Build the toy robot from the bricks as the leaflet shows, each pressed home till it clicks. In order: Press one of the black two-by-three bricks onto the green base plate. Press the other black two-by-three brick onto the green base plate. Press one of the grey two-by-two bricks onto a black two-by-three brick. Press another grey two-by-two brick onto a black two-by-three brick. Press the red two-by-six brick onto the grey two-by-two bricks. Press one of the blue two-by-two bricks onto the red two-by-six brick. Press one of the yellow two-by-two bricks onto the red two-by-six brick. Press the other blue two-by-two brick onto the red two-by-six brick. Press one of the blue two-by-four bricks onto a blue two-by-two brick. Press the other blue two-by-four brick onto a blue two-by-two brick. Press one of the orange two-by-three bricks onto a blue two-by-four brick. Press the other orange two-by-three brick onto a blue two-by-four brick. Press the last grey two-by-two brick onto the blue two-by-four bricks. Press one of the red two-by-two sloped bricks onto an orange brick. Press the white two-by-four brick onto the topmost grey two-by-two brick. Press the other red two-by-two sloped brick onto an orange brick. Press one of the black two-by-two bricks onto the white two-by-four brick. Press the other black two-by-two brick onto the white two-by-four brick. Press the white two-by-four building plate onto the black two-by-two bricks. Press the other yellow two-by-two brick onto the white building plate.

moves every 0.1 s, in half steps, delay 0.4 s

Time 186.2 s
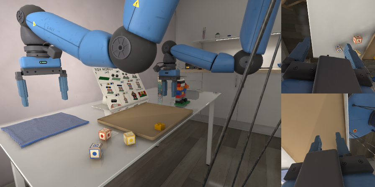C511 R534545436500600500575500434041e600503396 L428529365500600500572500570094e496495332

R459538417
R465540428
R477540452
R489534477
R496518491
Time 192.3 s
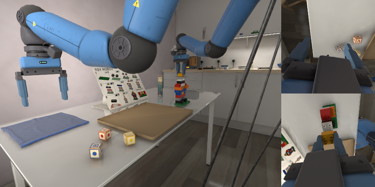C511 R570522517500600500577500436030e592486443 L428529365500600500572500570094e496495332

R500512500
R500512500
R500516500
R500520500
R500520500
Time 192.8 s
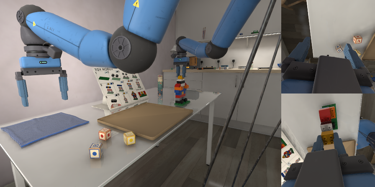C511 R570527516500600500577500436030e593487442 L428529365500600500572500570094e496495332

R501510498
R501504498
R500502500
hold
hold
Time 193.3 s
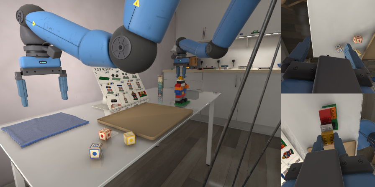C511 R570528516500600501577500436030e593487441 L428529365500600500572500570094e496495332

R500498500
hold
hold
hold
R501500498500500500520
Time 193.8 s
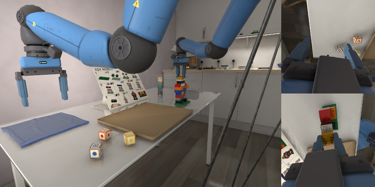C511 R570528516500600500577500436030e593487441 L428529365500600500572500570094e496495332

hold
hold
hold
hold
hold
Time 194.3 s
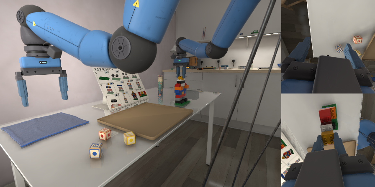C511 R570528516500600500577500436030e593487441 L428529365500600500572500570094e496495332

R500498500
R498482499504500502500
R496464498508500502500
R477464475510500503500
R452472444509500505500
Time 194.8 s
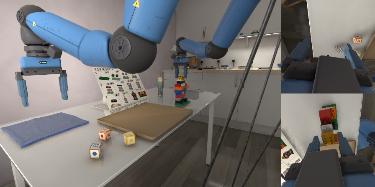C511 R570528516500600500577500436050e593487441 L428529365500600500572500570094e496495332

R436484423509500505500
R429494415508500506500
R430500417505500507500
R433500424505500507500
R447500437504500506500
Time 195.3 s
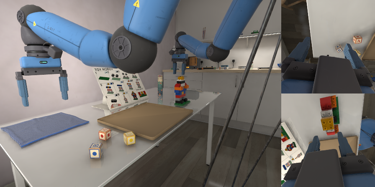C511 R561520506497600509577508437050e591492432 L428529365500600500572500570094e496495332

R463502454
R479502476
R493500492
hold
R500500500
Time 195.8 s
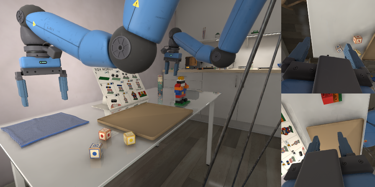C511 R545520487492599513576515437050e589497419 L428529365500600500572500570094e496495332

hold
hold
hold
hold
hold
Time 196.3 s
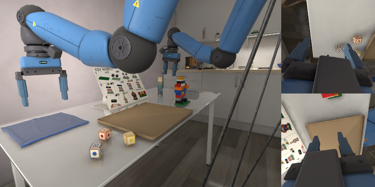C511 R544520486492599513576515437050e589497419 L428529365500600500572500570094e496495332

hold
hold
hold
hold
hold
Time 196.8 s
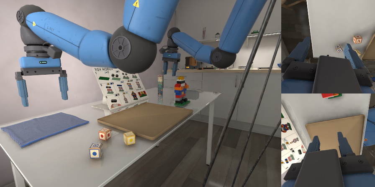C511 R544520486492599513576515437050e589497419 L428529365500600500572500570094e496495332

done
